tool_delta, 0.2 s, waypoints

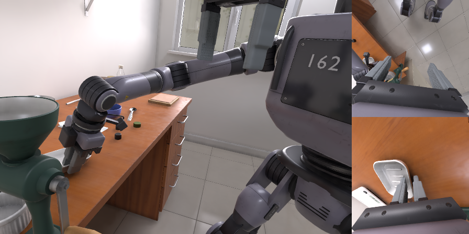R -227 309 417, -36 93 6, 73 33 -60, 19. L 78 5 307, 0 100 0, 49 0 -87, 94. Camera 332, 4 34 94, 99 -12 0

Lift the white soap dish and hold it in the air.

R500500500500499499481 L500500500
